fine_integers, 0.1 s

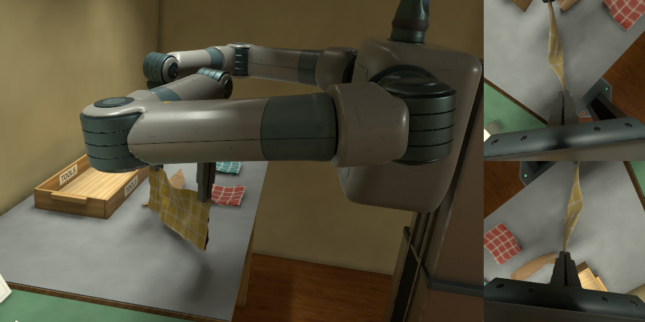R 580 -194 168, 0 0 -100, 67 74 0, 2. L 421 -51 166, -1 0 -100, -67 -74 0, 2. Base. Camera 253 895 604, 9 -94 -34, -99 -13 10
58000,-19387,16757,-11238,-29317,-24,227,42122,-5135,16648,-29304,11266,99,237,0,0,0

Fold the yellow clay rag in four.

59799,-19838,16743,-7703,-30419,-31,0,40959,-9665,16660,-30449,7744,-10,57,0,13,5
